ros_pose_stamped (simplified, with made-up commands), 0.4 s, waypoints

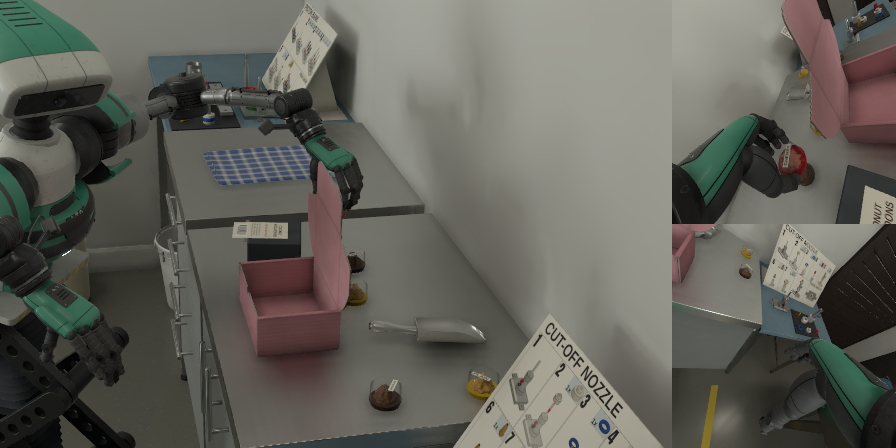R 362 -390 1025, 0 0 -100, 100 0 0, 96, tips 15 -12 123, 21 106 124, 4 106 125, -13 107 122, -28 104 102. L 541 307 1022, 14 -7 -99, -90 41 -15, 48, tips 15 -14 124, 21 -76 125, 4 -77 125, -12 -71 122, -27 -73 109. Base. Camera 1054 -1488 1851, -25 87 -43, 96 29 4
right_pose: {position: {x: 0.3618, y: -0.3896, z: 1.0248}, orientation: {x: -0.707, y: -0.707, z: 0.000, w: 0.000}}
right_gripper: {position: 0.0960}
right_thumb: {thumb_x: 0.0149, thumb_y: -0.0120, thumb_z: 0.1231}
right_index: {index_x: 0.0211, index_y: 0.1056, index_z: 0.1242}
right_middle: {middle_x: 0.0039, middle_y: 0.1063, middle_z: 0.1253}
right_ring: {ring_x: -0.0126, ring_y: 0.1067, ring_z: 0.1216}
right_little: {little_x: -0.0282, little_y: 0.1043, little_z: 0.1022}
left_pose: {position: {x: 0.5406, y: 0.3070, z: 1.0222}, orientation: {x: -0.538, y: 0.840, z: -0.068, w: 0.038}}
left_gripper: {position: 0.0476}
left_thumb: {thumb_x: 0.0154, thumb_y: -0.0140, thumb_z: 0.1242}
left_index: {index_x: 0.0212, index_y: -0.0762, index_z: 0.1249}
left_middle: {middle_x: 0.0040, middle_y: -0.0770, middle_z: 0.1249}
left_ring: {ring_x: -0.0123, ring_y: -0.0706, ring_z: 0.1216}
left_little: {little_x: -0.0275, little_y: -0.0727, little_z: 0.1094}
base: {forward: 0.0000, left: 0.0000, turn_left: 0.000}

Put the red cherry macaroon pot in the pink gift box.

right_pose: {position: {x: 0.3618, y: -0.3898, z: 1.0245}, orientation: {x: -0.707, y: -0.707, z: 0.000, w: 0.000}}
left_pose: {position: {x: 0.4462, y: 0.2822, z: 1.0477}, orientation: {x: -0.471, y: 0.879, z: -0.066, w: 0.034}}
left_gripper: {position: 0.0326}
left_thumb: {thumb_x: 0.0160, thumb_y: -0.0223, thumb_z: 0.1233}
left_index: {index_x: 0.0210, index_y: -0.0707, index_z: 0.1241}
left_middle: {middle_x: 0.0041, middle_y: -0.0742, middle_z: 0.1244}
left_ring: {ring_x: -0.0123, ring_y: -0.0706, ring_z: 0.1217}
left_little: {little_x: -0.0274, little_y: -0.0725, little_z: 0.1094}
base: {forward: -0.0001, left: 0.0000, turn_left: 0.000}
